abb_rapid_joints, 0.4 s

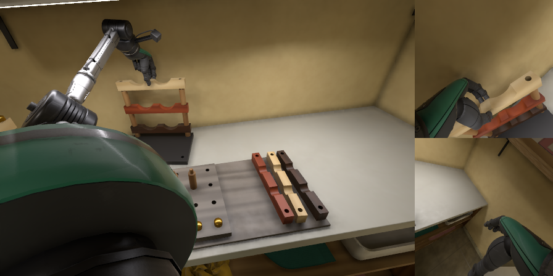R joints 84 35 -51 115 58 -110 61, 464 -92 333, 0 0 -100, 100 0 0, 96, tips 15 -12 123, 21 106 124, 4 106 125, -13 107 122, -28 104 102. L joints -27 80 66 60 57 -73 8, 316 829 284, 6 6 -100, -60 -79 -8, 23, tips 15 -26 125, 24 -64 125, 6 -65 126, -10 -43 56, -22 -42 51. Torso joints 300. Base. Head 56 33. Camera 82 74 523, 44 69 -57, 82 -57 -6
T_ROB_R: MoveAbsJ [84.0,35.2,-51.2,115.5,58.0,-110.2,61.4], vmax, fine, tool0;
T_ROB_R: g_MoveTo 96.0;
T_ROB_R: Set_thumb [14.9,-12.0,123.1];
T_ROB_R: Set_index [21.1,105.6,124.2];
T_ROB_R: Set_middle [3.9,106.3,125.3];
T_ROB_R: Set_ring [-12.5,106.7,121.6];
T_ROB_R: Set_little [-28.1,104.4,102.2];
T_ROB_L: MoveAbsJ [-26.8,80.3,66.2,59.7,57.4,-73.3,8.5], vmax, fine, tool0;
T_ROB_L: g_MoveTo 23.1;
T_ROB_L: Set_thumb [14.8,-26.5,124.6];
T_ROB_L: Set_index [24.5,-64.3,125.4];
T_ROB_L: Set_middle [6.4,-64.9,125.8];
T_ROB_L: Set_ring [-10.1,-42.5,56.2];
T_ROB_L: Set_little [-21.7,-41.7,50.8];
Set_torso [299.6];
Set_base [0.0,0.0,0.0];
Set_head [55.5,32.6];

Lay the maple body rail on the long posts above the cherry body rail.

T_ROB_R: MoveAbsJ [84.5,34.9,-51.0,115.2,58.2,-110.6,61.3], vmax, fine, tool0;
T_ROB_L: MoveAbsJ [-31.0,76.5,73.4,74.6,57.8,-81.3,11.1], vmax, fine, tool0;
T_ROB_L: g_MoveTo 36.4;
T_ROB_L: Set_thumb [14.7,-18.2,124.5];
T_ROB_L: Set_index [24.3,-73.5,125.3];
T_ROB_L: Set_middle [6.4,-74.1,125.7];
T_ROB_L: Set_ring [-10.1,-41.5,58.2];
T_ROB_L: Set_little [-21.7,-39.7,54.8];
Set_torso [297.0];
